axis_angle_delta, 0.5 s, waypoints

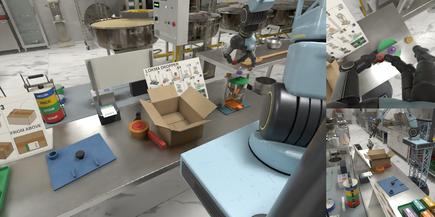R 599 -389 1128, 40 -27 -88, -54 -84 1, 21, tips 0 -24 175, 30 94 176, 0 20 177, -30 94 176. Camera -86 406 1470, 74 -37 -56, -46 -89 -3

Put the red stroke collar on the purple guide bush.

position: 0.0 -5.8 -0.7; rotation: -0.11 0.01 -0.99 6.8; gripper: 0.6; thumb: 0.0 0.6 -0.2; index: 0.0 0.1 0.0; middle: 0.0 -1.1 -0.3; ring: 0.0 0.1 0.0
